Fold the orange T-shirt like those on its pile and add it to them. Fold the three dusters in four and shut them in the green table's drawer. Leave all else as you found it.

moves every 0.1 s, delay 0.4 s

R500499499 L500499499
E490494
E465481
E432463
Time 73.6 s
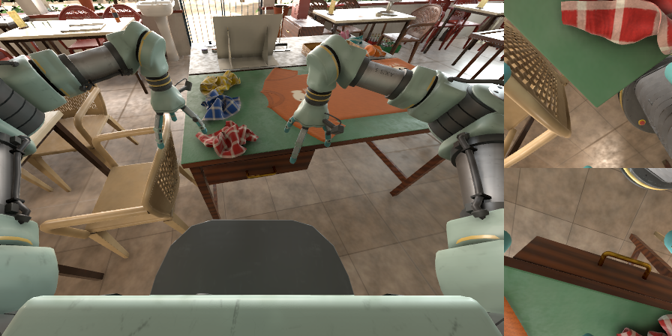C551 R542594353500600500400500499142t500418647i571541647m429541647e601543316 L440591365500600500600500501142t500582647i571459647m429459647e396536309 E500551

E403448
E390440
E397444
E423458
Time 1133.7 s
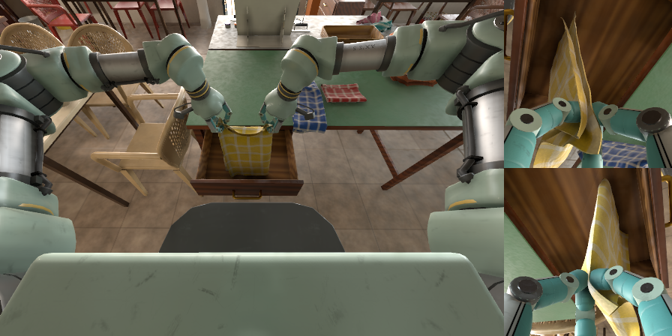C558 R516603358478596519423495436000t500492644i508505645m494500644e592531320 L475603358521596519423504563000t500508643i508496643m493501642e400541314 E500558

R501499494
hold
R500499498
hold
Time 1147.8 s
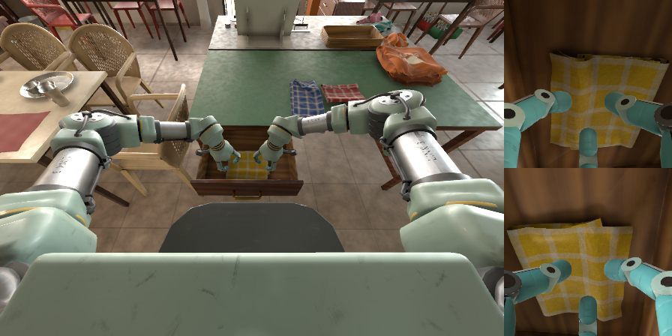C558 R516657357484598513443501418036t500474647i523513647m477513647e581564325 L475656357516598513442498581036t500526647i523487647m477487646e409572316 E500558

R503461512503500502500 L498461513503500498500
R502469509t500499500 L499468510t500501500
R502480505 L499480506
R501489502501500500500
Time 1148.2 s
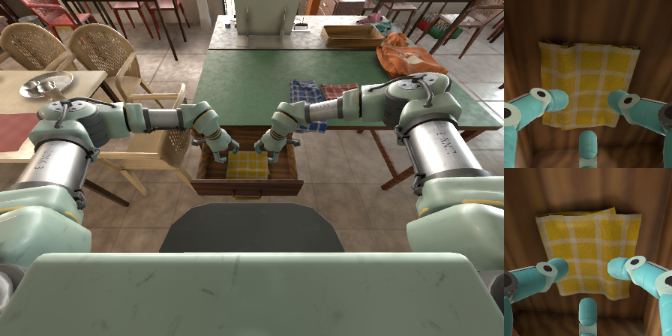C558 R517644362482597517443503418042t500471647i525515647m475514647e584555325 L474644361518597517442496581042t500529647i525485647m475485646e406565316 E500558

hold
hold
L500498499
hold
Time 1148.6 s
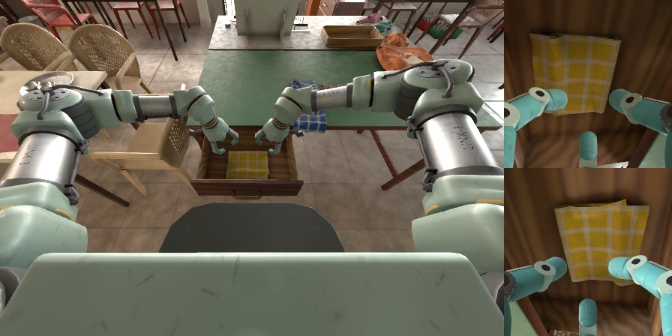C558 R517634365480596519443504418044t500469647i526515647m474515647e586549325 L473634365519596519442496581045t500531647i526485647m474485646e405558317 E500558

B502496500
B506486500
B512472500
B518459499
B522450499
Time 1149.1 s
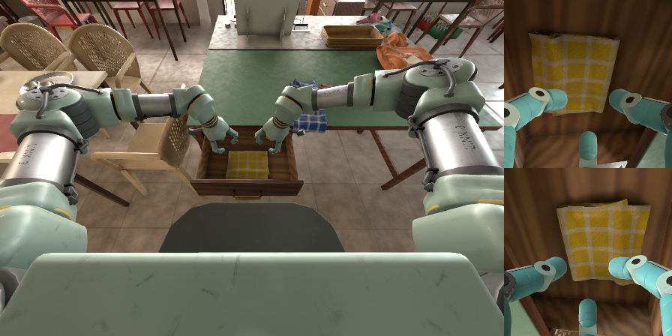C558 R517634365480596519443505418044t500469647i526515647m474515647e587548324 L473634365519596519442495581045t500531647i526485647m474485646e405558317 E500558

B523447499
B521451499
B517461499
B511475500
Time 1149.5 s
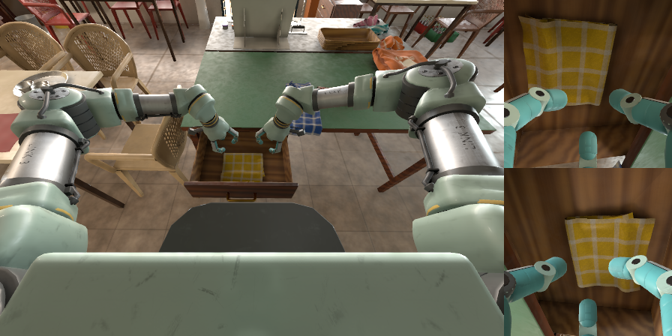C558 R519634366481596520443505418044t500469647i526515647m474515647e590548326 L475634366520596520442496581045t500531647i526485647m474485646e408558318 E500558

L494498496501500499500 B505489500
L495498497
hold
hold
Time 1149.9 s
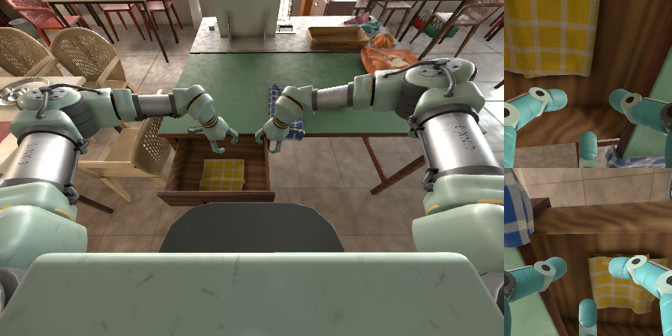C558 R516634364480596519443504418044t500469647i526515647m474515647e584548323 L472634364519596519442495581045t500531647i526485647m474485646e402558315 E500558

hold
hold
hold
hold
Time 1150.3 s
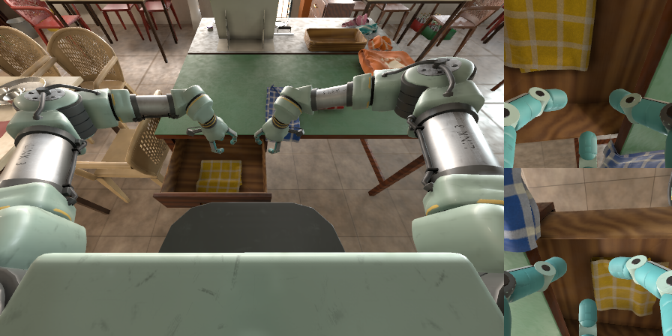C558 R517634365481596520443505418044t500469647i526515647m474515647e587548325 L473634365520596520442495581045t500531647i526485647m474485646e404558316 E500558

hold
hold
hold
hold
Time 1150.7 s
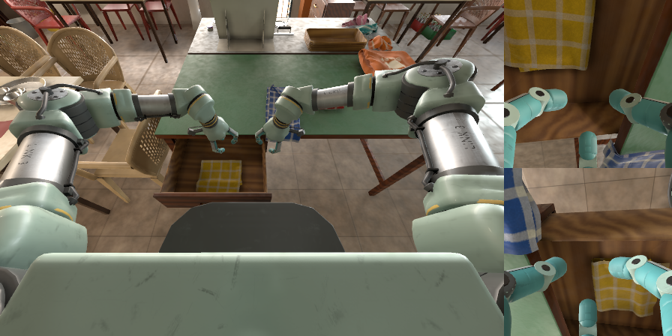C558 R517634365480596519443505418044t500469647i526515647m474515647e586548324 L473634365519596520442495581045t500531647i526485647m474485646e404558316 E500558

hold
R506499499501500501500m499500500 L506499499501499499500i501500500m499499500
R512500500503501502500t500498500i502501500m498501500 L513500500503499498500t500502500i502499500m498499500
R522501501505502503500 L523501500505498497500
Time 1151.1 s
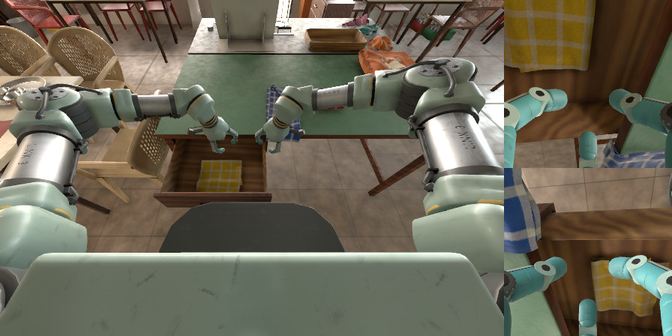C558 R518634365480596519443505418044t500469647i526515647m474515647e587548324 L473634365520596520442495581045t500531647i526485647m474485646e405558317 E500558

R530502501506503504500t500497500i503501500m498502500 L530502501506497497500t500503500i502499500m498499500
R535502502507503504500i502501500 L535502502507497496500
R537502502508503504500t500498500i502501500m498501500 L537502502507497496500t500502500i502499500m498499500
R536502502508503504500 L537502502508497495500
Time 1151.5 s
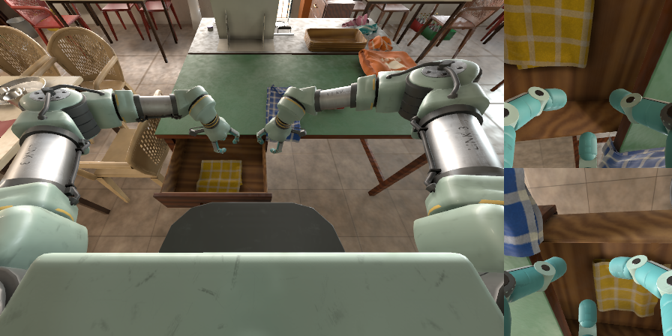C558 R520634365479596521442506419046t500469647i527516647m473515647e589548324 L476634365521595521441495581047t500531647i527484647m473484646e405558317 E500558

R536503502508503504500t500498500i502501500m498501500 L536503502508497495500t500502500i502498500m498499500
R536503502508503505500e531508479 L536503502508497495500i502499500m498499500
R536503503508503505500t500498500i502502500m498501500e530508478 L536502502508496495500t500502500i502499500m498498500
R536503502507503505500t500498500 L537503502508496495500t500502500i502499500m498499500
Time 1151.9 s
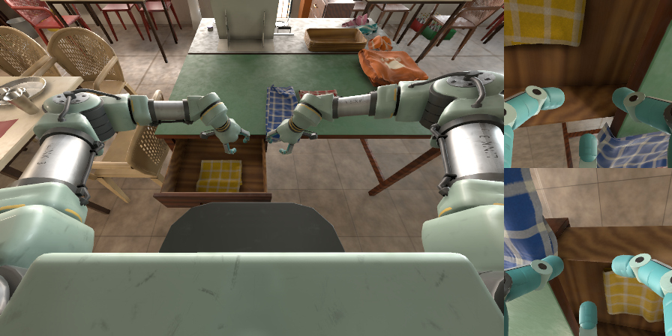C558 R530635367476593529439509421051t500466647i529517647m471517647e599550319 L486635367523593529438491578051t500534647i529483647m471483646e410562319 E500558

R536503502507504504500t500497500i502502500m497502500 L536502502508496495500t500503500i502499500m498499500
R536502503508504504500i502501500 L536503502508497496500m498499500e527513504
R535502503508503504500 L535502502508497496500i502499500m498499500e529512504
R530502502507503504500 L530502502506497496500
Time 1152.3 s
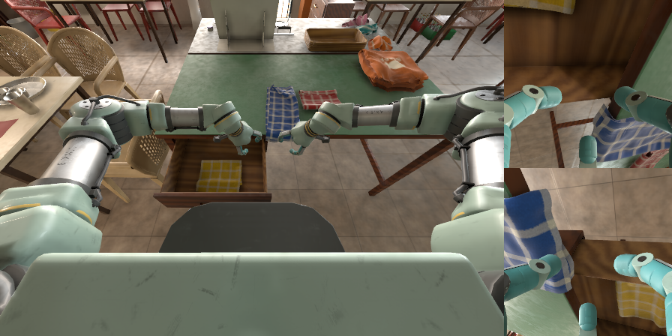C558 R542636368472588538436512424056t500464647i531518647m469518647e610553312 L498636368527588538435488575056t500536647i531482647m469482647e417567321 E500558

R523501501505502503500 L523502501505498497500
R514500500 L514500500
L506499500
L501499499501500499500
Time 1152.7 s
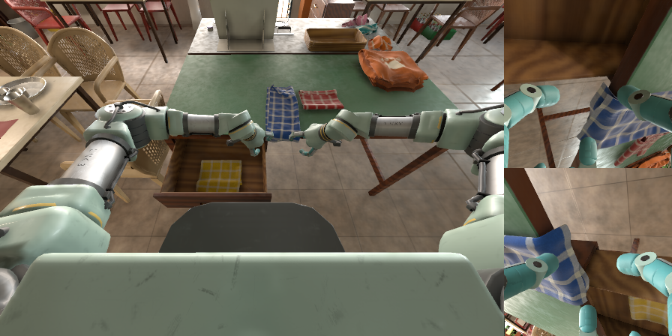C558 R553638370469583546432515428061t500461647i533519647m467519647e619556304 L510637370529583547431484571061t500539647i533481647m467481647e426571323 E500558

hold
hold
hold
hold
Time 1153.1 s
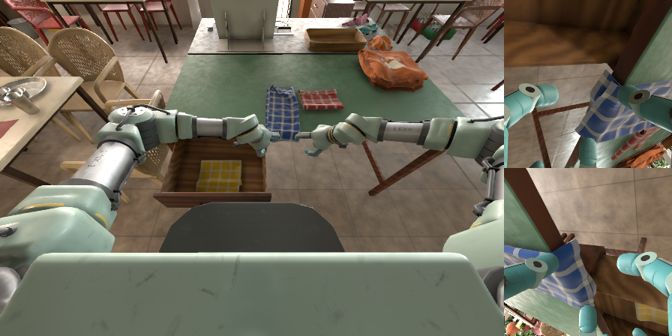C558 R558638371468581549431516429061t500461647i533519647m466520647e623558299 L515638370530581550430484569061t500539647i534481647m466481647e431574323 E500558

hold
R498499499 L498499499
R497499500
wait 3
R497499502501500500500t500498500i502501500m499501500 L496498498501500501500t500501500
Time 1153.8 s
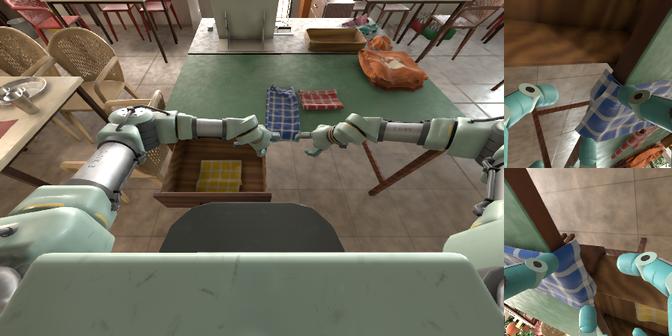C558 R558638371468581549431516429061t500461647i533519647m466520647e624558299 L515638370531581550430484569062t500539647i534481647m466481647e431574323 E500558

R495499506502500499500t500497500i503502500m497502500 L493498497502500501500t500502500i501499500m499499500
R492501511504500497500t500496500i504502500 L489497495503500502500
R489502515505499496500 L486498493504501502500t500502500i502499500m498499500
R488503517505499496500t500496500i504502500m496502500 L484497492505501503500e491493500
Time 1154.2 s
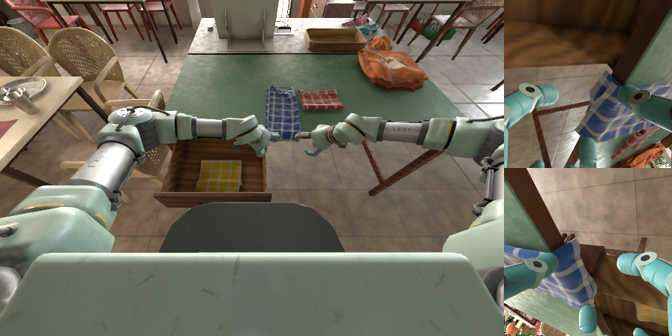C558 R558638371468581549431516429061t500461647i533519647m466520647e623558299 L515638370531581550430484569062t500539647i534481647m466481647e430574323 E500558

R489503518506499496500 L485498493505501503500t500502500i502499500m498499500e494484503
R490504517506500496500t500495500i504503500m495503500 L489497493506501503500e504466509
R491506516506500496500t500497500i503502500 L490498495505501503500t500502500i502499500m498499500e514450513
R491506516505500496500t500495500i504503500m495502500 L493498495504501503500e525438514
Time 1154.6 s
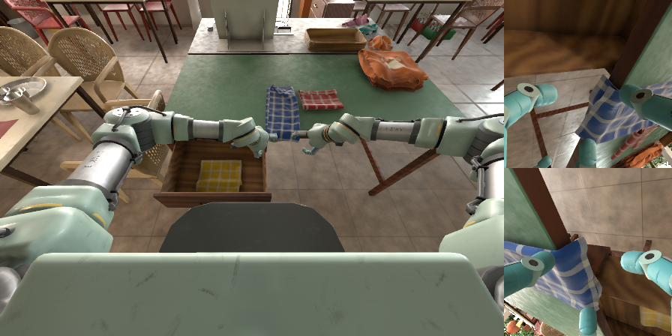C558 R556639375470580552432521430068t500457647i537521647m464521647e621560301 L512638369529580553431480569065t500541647i535480647m465480647e428574323 E500558

R492507515504499496500 L490499498503501503500t500503500i503498500m497499500e534434512
R493508513t500496500i504502500m497502500 L489499500t500502500i502499500m498499500e529449507
R493510512t500496500i504502500m497502500 L489499501t500503500i503498500m497498500
R494511511 L491500501
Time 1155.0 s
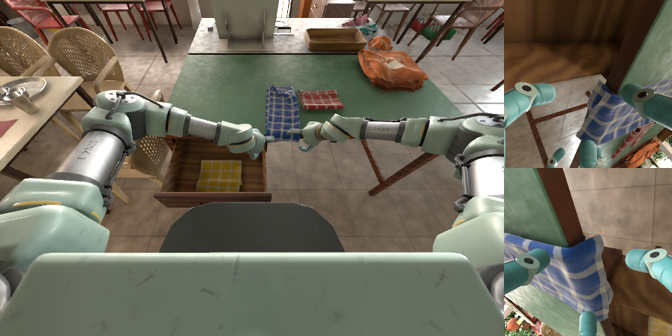C558 R553641381473578557433528431078t500453647i541524647m459524647e617563305 L508637367527577557432473569068t500543647i537479647m464479646e428565325 E500558

R493510511501500500500t500497500i503501500m497502500 L494500501t500502500i502499500m498498500
R496507511e486506509 L496500501
R497504511e487502509 Lt500501500i501499500m499499500
R498501511 Lt500501500
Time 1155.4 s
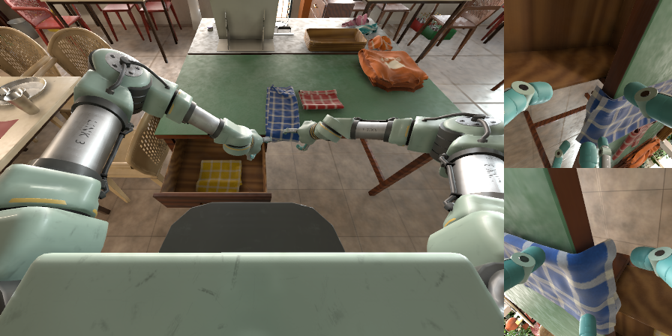C558 R551644386475577559435532431087t500448647i545526647m455526647e612565308 L505638367526577559434470569074t500545647i539477647m461478646e436547328 E500558

R498499510 L499499499m499500500e498505500
R498498510 Le497506500
R499498510 Lt500501500i501500500
R499498508 L499498499
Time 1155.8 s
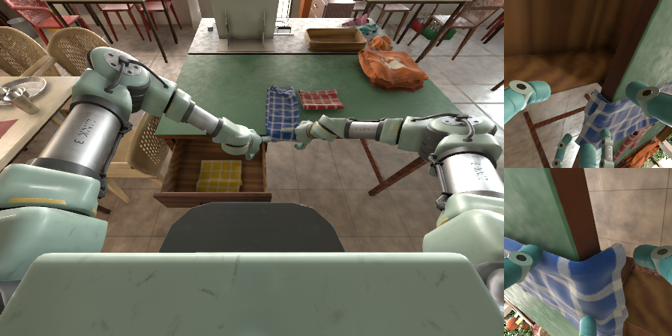C558 R550647390475577559435532431092t500446647i547527647m453527647e608568311 L505638368526577558433470569077t500547647i540477647m460476646e436547328 E500558

R499498506
hold
hold
hold
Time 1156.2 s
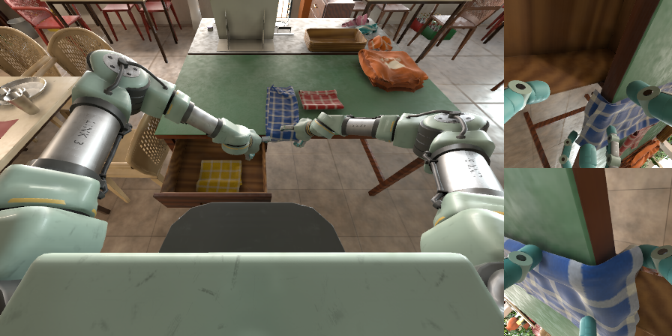C558 R549647394475576559435532431092t500446647i547527647m453527647e606567313 L504638368526577558433470569078t500548647i541476647m459476646e435548327 E500558

hold
R499497498t500505500i494497500m505497500
R500496497t500517498i479488497m521488497
R500495496t500530494i464479489m536479489
R500494496t500537489i458476481m542476481
R500493497t500526492i463478484m532484486
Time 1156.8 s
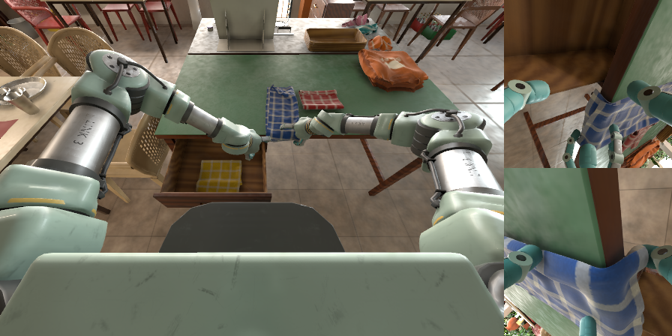C558 R549647395475576559435532431092t500446647i547527647m453527647e604567313 L504638368526577558433470569079t500548647i541476647m459476646e435548327 E500558

R500494500t500514496i474481489m515494495
R499493499t500502501i482486493m496504505
R499493499t500492505i493492499m483511511
R499492499t500480506i506500501m471518513
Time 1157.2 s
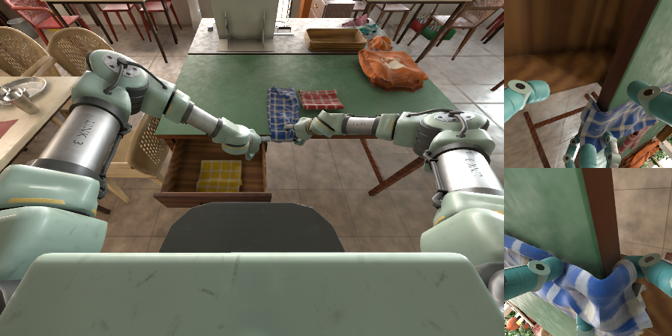C558 R549646394475577559435532431040t500472642i529521644m481509640e606567313 L504638368526577558433470569079t500548647i541476647m459476646e435548328 E500558

R499492498t500485505i502497500m477514510
R500493497t500488502i505498500m480513505
R500496496t500499500i501495500m495503501
R500497496m500501500
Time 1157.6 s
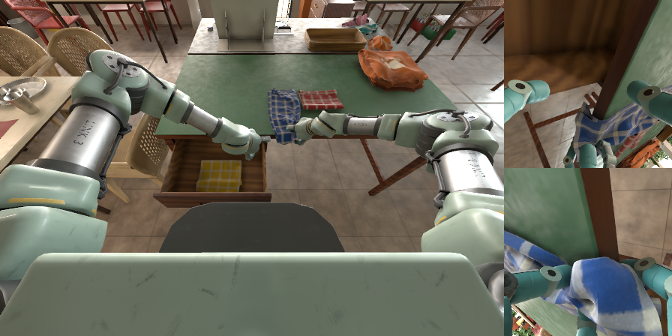C558 R550646393475576559435532431029t500479642i528522646m490504637e606566312 L504638368526577558433470569079t500548647i541476647m459476646e435548327 E500558

R500497496t500504500i497497500m505497499
R500497496t500508498i490495497m511494497
R499497496t500503500i497499500m503498500
R499497495t500505499i493497498m506496498
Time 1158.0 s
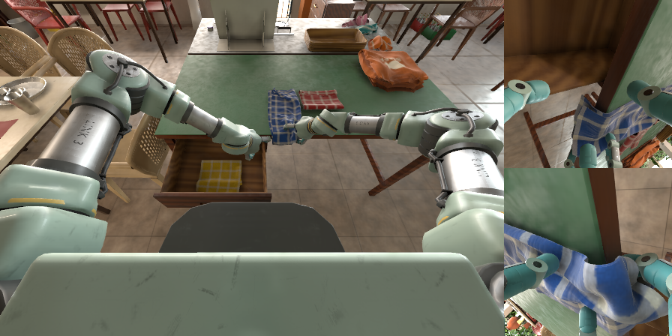C558 R550644393475576560435532431062t500462647i533520647m465520647e607565312 L504638368526577558433470569079t500548647i541476647m459476646e435548327 E500558

R499497496t500504500i494497499m505497499
R500498496t500506499i492496498m507496498
R500498496t500501501i502502501m500500501
R500497496t500503500i496497500m504498500
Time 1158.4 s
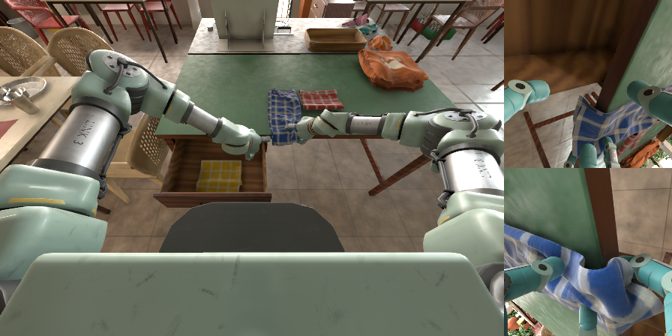C558 R550644392475576559435532431048t500468646i528516646m473516646e608565311 L504638368526577558433470569079t500548647i541476647m459476646e435548327 E500558

R500497496t500503499i495497499m504498499
R500497496t500505498i493495498m506496498
R500498496t500506499i493496498m507496498
R499498496t500502500i497498500m502499500
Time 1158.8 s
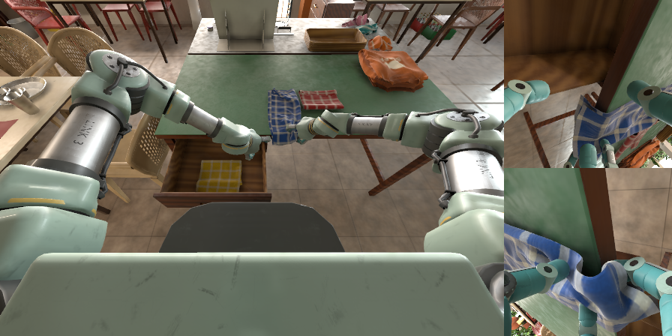C558 R550643391475576559435532431037t500473645i523514645m477513645e609565311 L504638368526577558433470569079t500548647i541476647m459476646e435548327 E500558

R499498496t500502500m501499500
R499497496t500502500i498499500m501499500
R500497496t500503500i497498499m503498500
R500497496t500504499i496498498m504498499
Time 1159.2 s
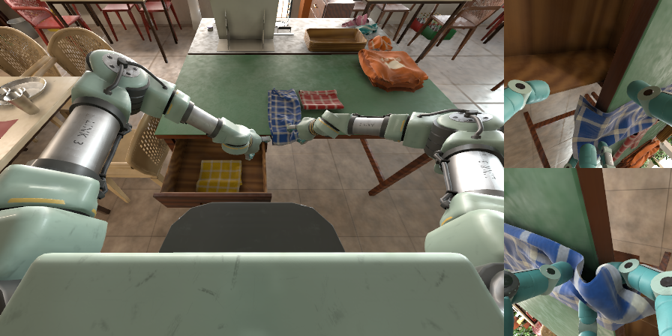C558 R551643390475576559435532431025t500478644i518510644m483510644e610565310 L504638368526577558433470569079t500548647i541476647m459476646e435548327 E500558

R500497496t500504499i495497498m505497499
Rt500505499i494497498m506497498
R499497497t500505499i494497498m506497498
Rt500505499i494496498m506497498
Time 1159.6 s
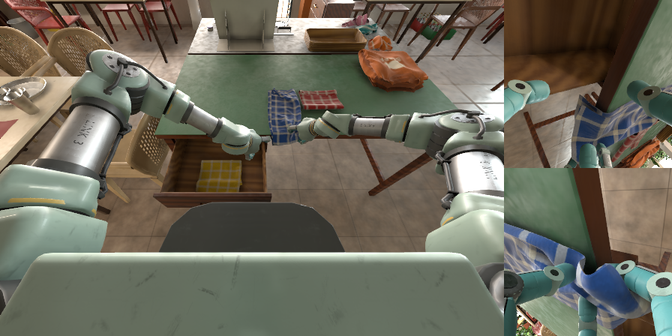C558 R551643389475576559435532431022t500480645i516509644m484509644e610565310 L504638368526577558433470569079t500548647i541476647m459476646e435548327 E500558

Rt500506498i494496497m506496497
Rt500506498i493496497m507496497
Rt500506498i492496497m509496496
R500498498t500506497i491496496m510495495
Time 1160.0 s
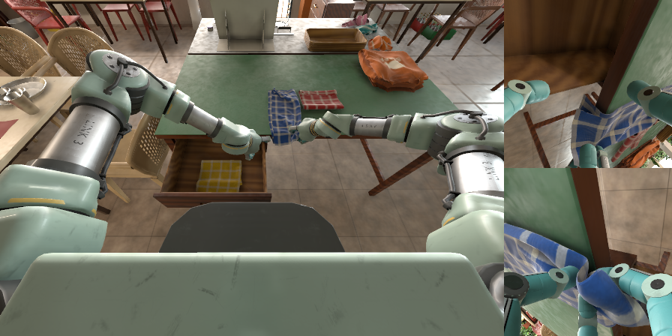C558 R551643389475576559435532431010t500485643i511506642m490506642e611565309 L504638368526577558433470569079t500548647i541476647m459476646e435548327 E500558

Rt500508497i490495495m511494494
Rt500509496i489495494m513494493
R499497498t500510496i488495493m514493493
Rt500511495i486494492m515492491
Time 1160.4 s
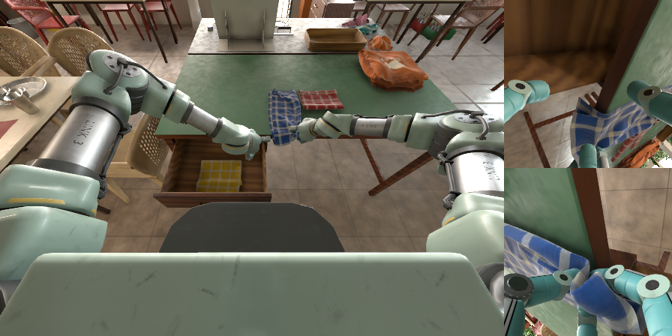C558 R551642388475576559435532431004t500489643i508503642m491504642e611565309 L504638368526577558433470569079t500548647i541476647m459476646e435548327 E500558

Rt500512494i485493491m516491490
Rt500513493i483492489m518490488
Rt500514492i482491488m519490487
Ri482491487m520489486
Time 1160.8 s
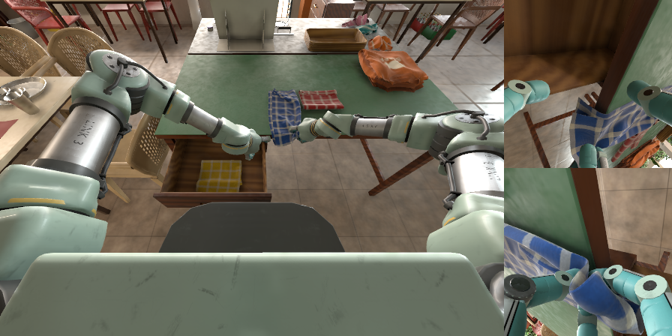C558 R551642388475576559435532431003t500489643i508503642m491505643e611565309 L504638368526577558433470569079t500548647i541476647m459476646e435548327 E500558

Rt500515491i481490486m521488486
Rt500516491i480490486m522488485
Rt500517490i479489485m522487484
Rt500518489i478489483m523487482
R499498500t500519488i477488482m524486481
Ri476488481m525486480
R499497501t500520487i476487480m526485479
Rt500518489i477488483m524486482
R498496501t500514492i482491488m519489487
Rt500512493i485493490m517491489e495496505
R498496500t500508496i490496494m512494493
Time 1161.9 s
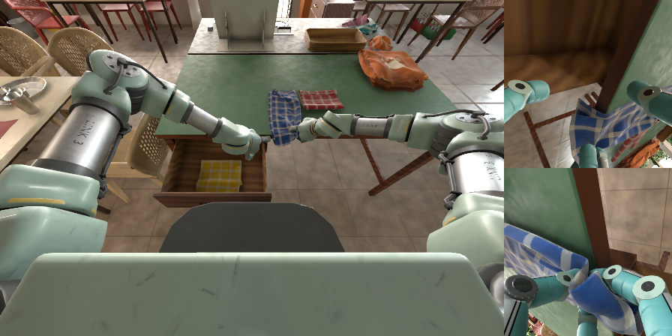C558 R551642388475576559435532431002t500490644i507503643m491505643e611564309 L504638368526577558433470569079t500548647i541476647m459476646e435548327 E500558

R498497500t500498500i501502500m501500500
R498496500t500492502i508506503m493505503
Rt500491502i509507503m491505503
R498496500t500489502i511508503m489507503
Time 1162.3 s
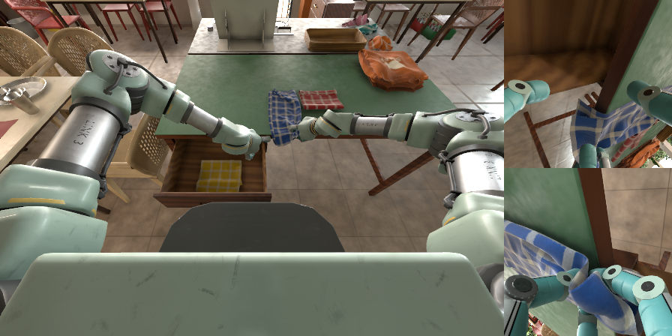C558 R551641389475576559435532431003t500490644i508503643m491505644e611564310 L504638368526577558433470569079t500548647i541476647m459476646e435548327 E500558

Rt500494501i506504501m494503501
R498496500t500495500i505503500m495503500
Rt500497500i503502500m497502500
R498496499
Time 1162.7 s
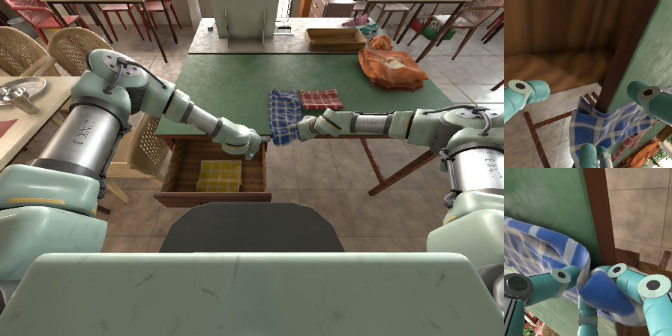C558 R551640389475576559435532431015t500483646i513507645m487508646e610562310 L504638368526577558433470569079t500548647i541476647m459476646e435547327 E500558

hold
R499498496i501500500
R500498494t500499500i501500500m499500500
R500499491
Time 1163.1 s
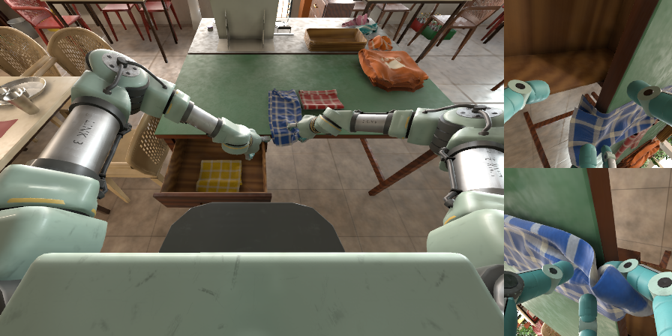C558 R550640390475576559435532431031t500476646i520512646m480512647e610562311 L504638368526577558433470569079t500548647i541476647m459476646e435547327 E500558

R500499488
R501500486
R502500485
R501500488
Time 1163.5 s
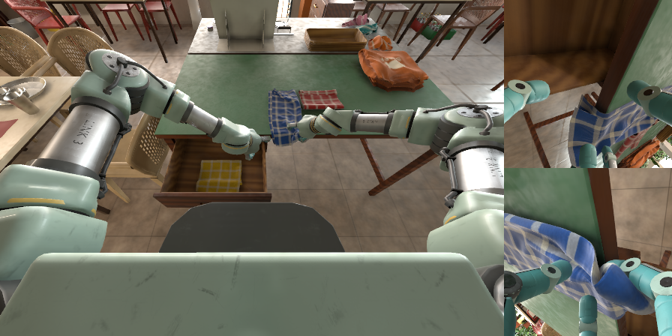C558 R550639389475576559435532431034t500474647i522513647m478513647e611562310 L504638368526577558433470569079t500548647i541476647m459476646e435547327 E500558

hold
hold
hold
hold
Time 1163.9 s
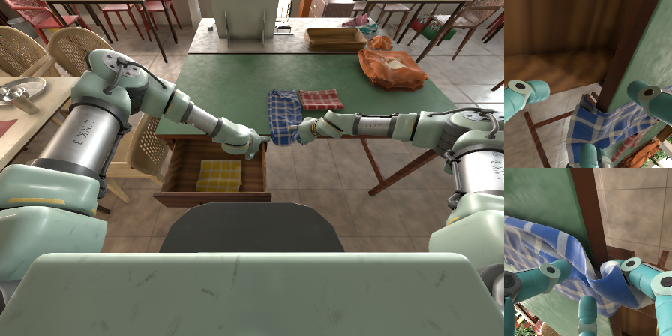C558 R551640386475576559435532431035t500474647i522513647m478513647e613563308 L504638368526577558433470569079t500548647i541476647m459476646e435547327 E500558

hold
R500497498t500502499i497498499m504498499
R500496497t500508497i490494496m511494495
R500496496t500502499i498499499m503499499
R499496496t500509497i489494495m511494495
R499496496t500499502i501501502m498501502
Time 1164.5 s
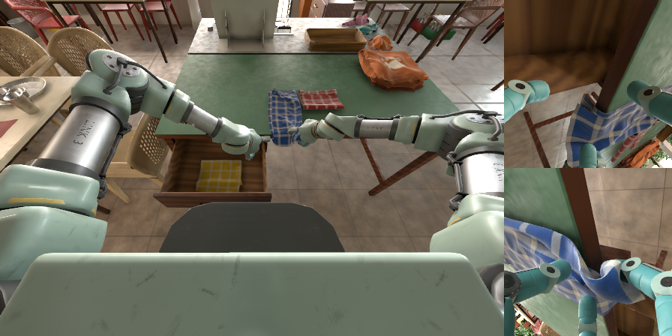C558 R551640384475576559435532431035t500474647i522513647m478513647e614563307 L504638368526577558433470569079t500548647i541476647m459476646e435548327 E500558

R499496496t500501502i500500502m500500502
R499497495t500500502i501501503m498501503
R499497495t500503501i498499502m501499502
R500498494t500504500m503498500
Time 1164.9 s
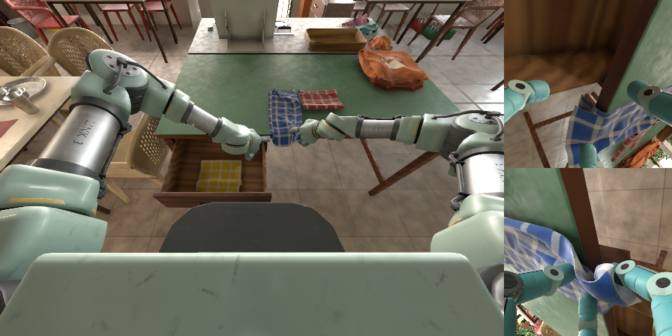C558 R552639383475576559435532431022t500479645i516509644m485509644e614563307 L504638368526577558433470569079t500548647i541476647m459476646e435547327 E500558

R500498494t500504500i497498500m503498500
Rt500512494i484491491m515491491
Rt500522488i473484480m527485481
Rt500521487i474485479m526485480
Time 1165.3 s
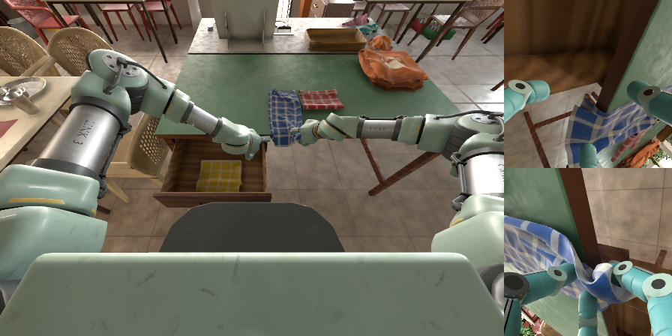C558 R551639382475576559435532431020t500481646i515509647m485509646e615563307 L504638368526577558433470569079t500548647i541476647m459476646e435547327 E500558

Rt500518489i475486480m524488481
Rt500521485i471484474m529485475
Rt500522485i470484473m529485474
hold
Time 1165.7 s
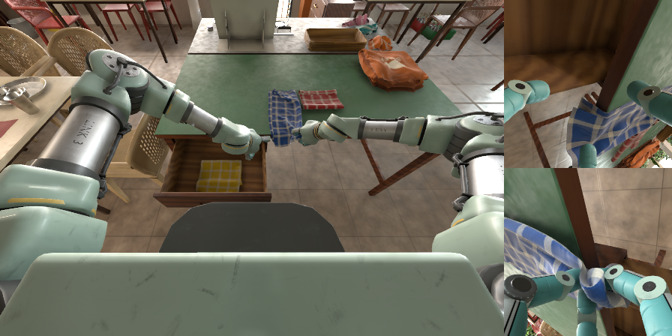C558 R552639381475576559435532431002t500490643i508504644m492503643e616563306 L504638368526577558433470569079t500548647i541476647m459476646e435547328 E500558

Ri470483473
hold
hold
hold
